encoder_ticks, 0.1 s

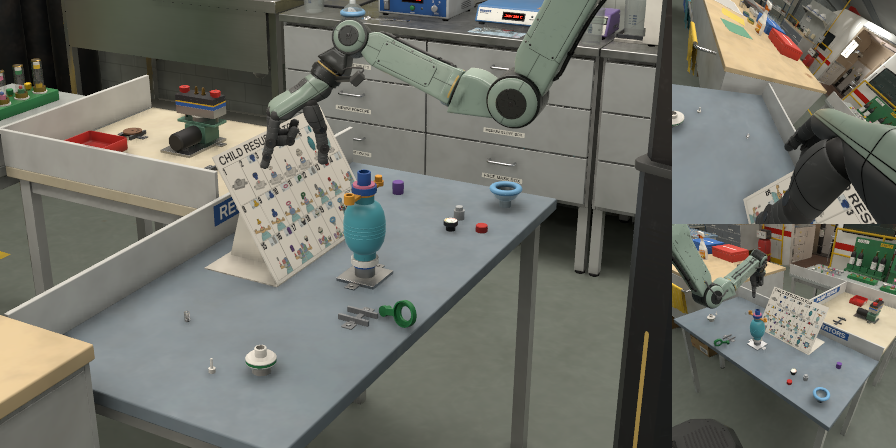R joints -23 18 93 23 -79 -32, 578 321 291, -1 4 -100, 53 85 3, 67, tips 20 -3 149, 20 113 152, 8 53 90, -13 48 80. Torso joints 831. Base. Camera -953 1616 994, 68 -62 -39, -68 -73 -2
1782,2251,3107,2308,1147,1682,67,20,-3,149,20,113,152,8,53,90,-13,48,80,831,0,0,2048

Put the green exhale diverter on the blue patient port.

1749,2189,3153,2295,1218,1806,55,20,8,149,20,109,150,7,52,90,-13,48,80,831,0,0,2048
